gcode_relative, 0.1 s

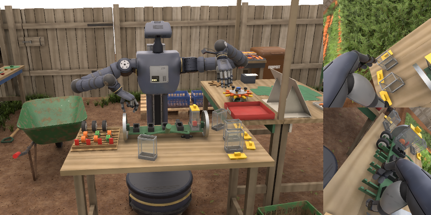R 350 -207 135, 1 1 -100, 6 100 1, 43, tips 15 17 124, 24 76 125, 7 75 125, -10 40 66, -21 39 59. L 466 320 315, 0 0 -100, -100 4 0, 96, tips 15 12 123, 21 -106 124, 4 -106 125, -13 -107 122, -28 -104 102. Base. Camera 2091 -179 750, -94 9 -33, 10 99 -1

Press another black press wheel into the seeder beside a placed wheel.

T1 G91 G1 X-1.9 Y-22.0 Z0.0 A-0.1 B0.2 C0.2 S43.7
